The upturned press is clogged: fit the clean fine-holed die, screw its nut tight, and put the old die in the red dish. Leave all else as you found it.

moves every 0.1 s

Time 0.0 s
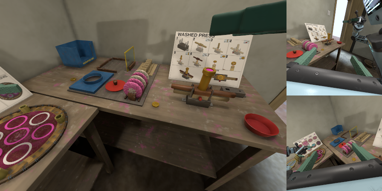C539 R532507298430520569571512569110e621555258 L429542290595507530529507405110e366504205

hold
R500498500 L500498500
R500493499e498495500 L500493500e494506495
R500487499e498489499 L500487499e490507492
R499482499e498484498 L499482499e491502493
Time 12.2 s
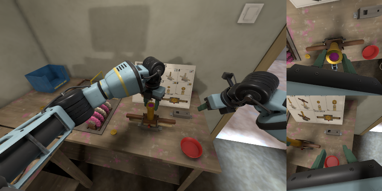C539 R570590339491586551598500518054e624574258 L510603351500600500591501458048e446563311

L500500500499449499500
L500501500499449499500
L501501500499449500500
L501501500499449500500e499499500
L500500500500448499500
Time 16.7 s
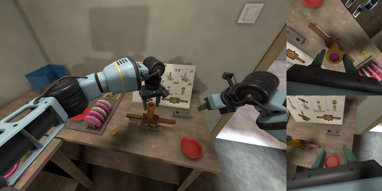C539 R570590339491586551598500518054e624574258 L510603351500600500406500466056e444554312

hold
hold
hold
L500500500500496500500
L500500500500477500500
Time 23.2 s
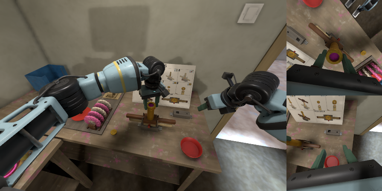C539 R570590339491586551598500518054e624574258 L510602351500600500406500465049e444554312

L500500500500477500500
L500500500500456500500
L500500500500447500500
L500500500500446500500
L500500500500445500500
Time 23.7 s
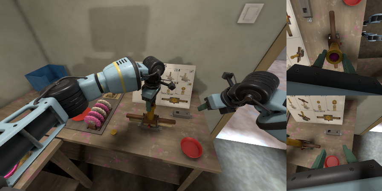C539 R570590339491586551598500518054e624574258 L510602351500600500465500406049e444555312

L500500500499445500500e501507499
L500500500499446500500
L500500500499446500500
L500500499499446500500
L500500499499445500500
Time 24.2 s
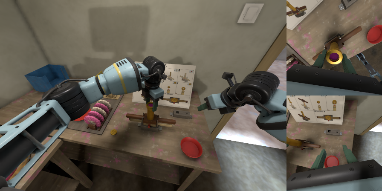C539 R570590339491586551598500518054e624574258 L510602351500600500563501422049e445557312

L500500499499445499500
L500500500499446499500
L500500500499446499500
L501500500499445499500
L501500500499445499500
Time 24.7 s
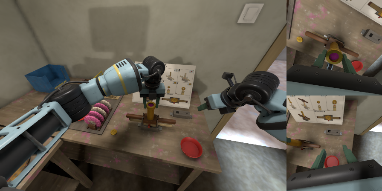C539 R570590339491586551598500518054e624574258 L510602351499600500599501515049e445559311

L501500500499446499500
L501500500500446499500
L501500500500445499500
L501500500500446499500
L501500500500446499500
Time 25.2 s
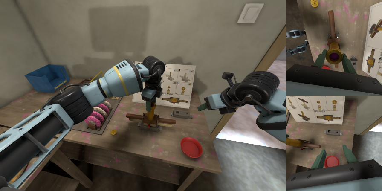C539 R570590339491586551598500518054e624574258 L510602351500600500538500593049e446561311

L500500500500446500500e502509498
L500500500500449500500
L500500500500468500500
hold
hold
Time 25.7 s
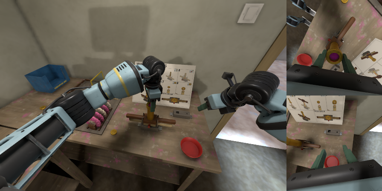C539 R570590339491586551598500518054e624574258 L510602351500600500479500598049e447564310

L500500500500500500500
L500500500500500500510
L500500500500500500508
hold
hold
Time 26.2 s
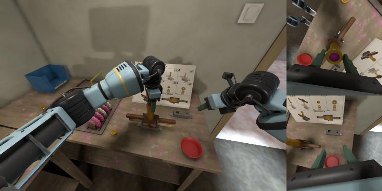C539 R570590339491586551598500518054e624574258 L510602351500600500479500598057e447564310

L500500500500504500500
L500500500500523500500
L500500500501543500500
L500500500501552500500
L500499500500554500500
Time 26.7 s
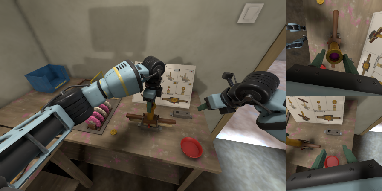C539 R570590339491586551598500518054e624574258 L510602351500600501543500590057e446562311

L500500500500555500500
L500500500500555500500
L500500500500554500500
L500500500500554499500
L500500500501554500500
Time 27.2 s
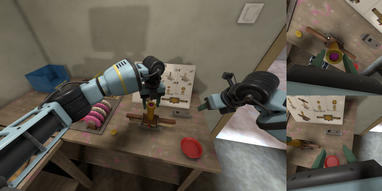C539 R570590339491586551598500518054e624574258 L510602351500600500600500509057e445559311

L500500500501554500500
L500500500500555500500
L500500500500555500500
L500499500500554500500
L500500500500554500500
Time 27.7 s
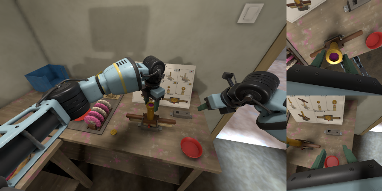C539 R570590339491586551598500518054e624574258 L510602351500600500558500419057e445557312

L500500500501554499500
L500500500501555499500
L500500500500554500500
L500500500500554500500
L500500500500554500500
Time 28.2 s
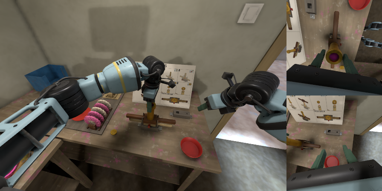C539 R570590339491586551598500518054e624574258 L510602350500600500460500409057e444555312

L500500500501555500500
L500500500501555500500
L500500500500550500500
L500500500500531500500
L500500500500511500500
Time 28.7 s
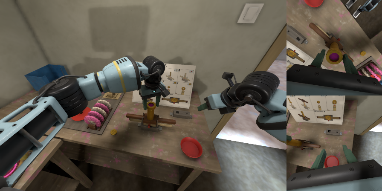C539 R570590339491586551598500518054e624574258 L510602350500600500406500466057e444554312

hold
L500500500500500500478
hold
hold
hold
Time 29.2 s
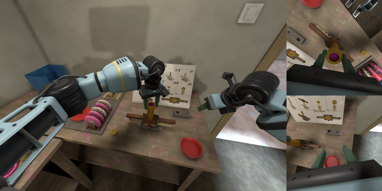C539 R570590339491586551598500518054e624574258 L510602351500600500406500466048e444554312

L500500500500496500500
L500500500500477500500
L500500500500456500500
L500500500500447500500
L500500500499446500500
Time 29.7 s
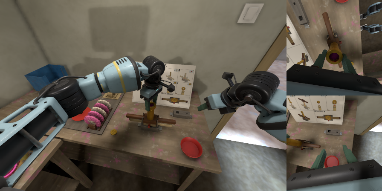C539 R570590339491586551598500518054e624574258 L510602351500600500446500416048e444554312

L500500500499446500500
L500500500499445500500
L500500500499445500500
L500500499499445500500e501507499
L500500499499446499500
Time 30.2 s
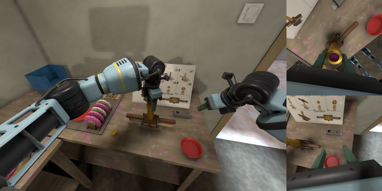C539 R570590339491586551598500518054e624574258 L510602351500600501546501411048e445556312

L500500499499446499500
L500500500499445499500
L501500500499445500500
L501500500499446499500
L500500499499446499500
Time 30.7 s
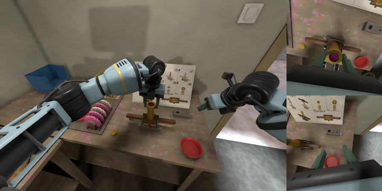C539 R570590339491586551598500518054e624574258 L510602351499600501600501494048e445558311

L500500499499446499500
L501500500499446499500
L501500500499445499500
L501500500500445499500
L501500500500446499500
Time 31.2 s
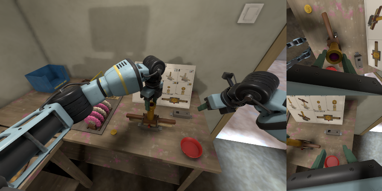C539 R570590339491586551598500518054e624574258 L510601351499600500556501583048e446560311

L500500500500446499500
L500500500500445499500
L500500500500449500500
L500500500500469500500
L500500500500489500500
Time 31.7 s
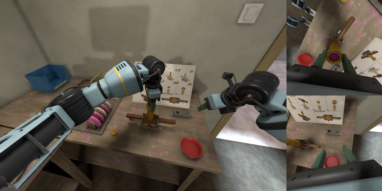C539 R570590339491586551598500518054e624574258 L510601351500600500479500598048e446563311

hold
hold
L500497500
L500493500
L500488500
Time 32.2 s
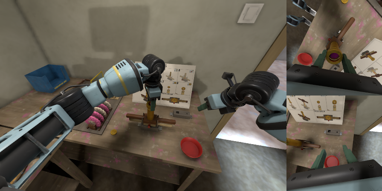C539 R570590339491586551598500518054e624574258 L510599351500600500479500598048e446562311

L500486500
L500488500
L500492500
L500496500
hold
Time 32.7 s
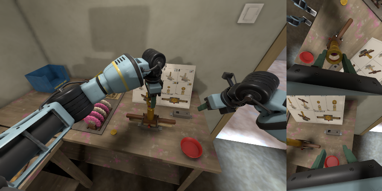C539 R570590339491586551598500518054e624574258 L510595351500600500479500598048e447559311

hold
R495500501500500500497 L500494500500502500500
R488501503500499500500 L499489500500505500500
R478502505500498500500 L495487502500509500500
R470503507500498500500 L490489506500512500500e492488502
